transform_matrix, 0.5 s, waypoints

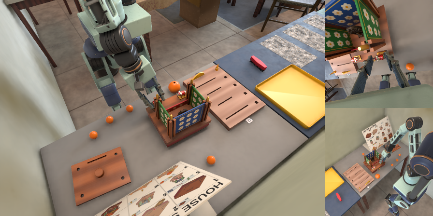R 414 -16 79, 17 26 -95, -4 -96 -28, 43. Base. Camera 804 -210 629, -50 29 -81, 54 84 -4
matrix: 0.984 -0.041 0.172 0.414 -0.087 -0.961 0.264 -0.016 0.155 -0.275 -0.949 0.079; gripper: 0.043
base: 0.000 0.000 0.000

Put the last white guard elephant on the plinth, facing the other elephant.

matrix: 0.984 -0.042 0.172 0.413 -0.087 -0.960 0.264 -0.018 0.155 -0.275 -0.949 0.071; gripper: 0.035
